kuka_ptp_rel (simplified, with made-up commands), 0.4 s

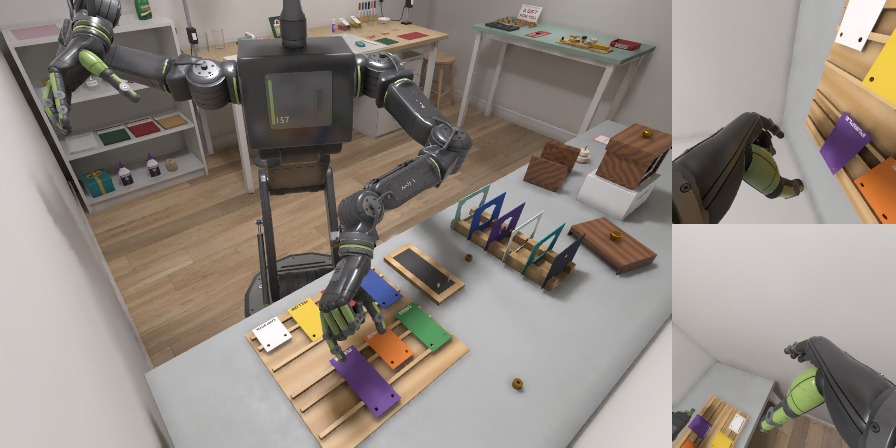R joints 66 112 -21 133 93 -72 109, 352 -367 407, 61 47 -64, 56 -83 -7, 96, tips 15 -12 123, 21 106 124, 4 106 125, -13 107 122, -28 104 102. L joints 78 17 -83 74 34 -49 -6, 688 29 118, 65 34 -67, -46 89 1, 48, tips 15 -4 124, 15 -90 125, 6 -44 74, -10 -40 66, -22 -39 60. Torso joints 376. Base. Camera 1058 -84 683, -76 14 -63, 18 98 1

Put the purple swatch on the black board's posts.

R: PTP_REL {A1 0.11, A2 0.07, A3 -0.12, A4 0.00, A5 0.05, A6 0.05, A7 -0.06}
L: PTP_REL {A1 -6.59, A2 -1.34, A3 -0.72, A4 -4.27, A5 -7.38, A6 5.38, A7 2.92}
L: GRIP(48.1)
